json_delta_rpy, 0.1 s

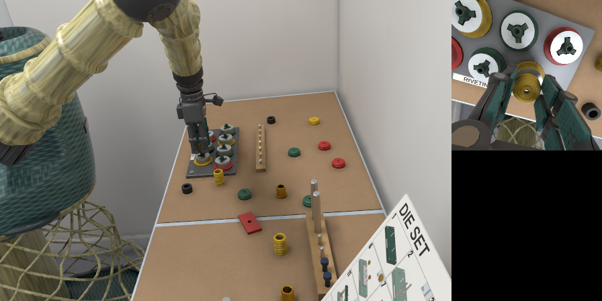R 513 -48 72, 0 1 -100, -24 -97 -1, 34. Base. Camera 447 -1187 676, 10 87 -49, 97 -19 -13

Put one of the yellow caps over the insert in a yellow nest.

{"arm": {"position": {"x": 0.0, "y": -1.2, "z": -0.1}, "grip": 0.26}}
